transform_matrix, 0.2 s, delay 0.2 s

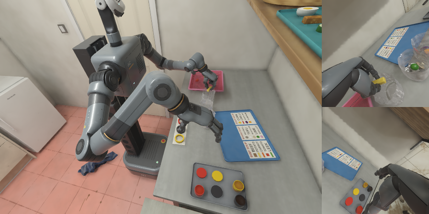R 500 -363 364, 1 0 -100, 100 8 1, 96, tips 17 -13 122, 29 106 123, 6 107 125, -18 107 121. L 545 190 132, 0 1 -100, -99 17 0, 1, tips 16 -34 123, 25 -59 124, 6 -45 64, -14 -42 56. Base. Camera 503 -676 780, -27 67 -69, 96 25 -13
right matrix: -0.085 0.996 0.009 0.500 0.996 0.085 0.005 -0.363 0.004 0.010 -1.000 0.364; gripper: 0.096; thumb: 0.017 -0.013 0.122; index: 0.029 0.106 0.123; middle: 0.006 0.107 0.125; ring: -0.018 0.107 0.121
left matrix: -0.171 -0.985 0.002 0.545 -0.985 0.171 0.006 0.190 -0.006 -0.001 -1.000 0.132; gripper: 0.001; thumb: 0.016 -0.034 0.123; index: 0.025 -0.059 0.124; middle: 0.006 -0.045 0.064; ring: -0.014 -0.042 0.056
base: 0.000 0.000 0.000

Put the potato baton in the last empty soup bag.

right matrix: -0.085 0.996 0.010 0.500 0.996 0.085 0.005 -0.362 0.004 0.010 -1.000 0.364
left matrix: -0.172 -0.985 -0.001 0.544 -0.985 0.172 0.004 0.189 -0.003 0.001 -1.000 0.083; gripper: 0.000; thumb: 0.018 -0.038 0.122; index: 0.025 -0.056 0.124; ring: -0.013 -0.042 0.057
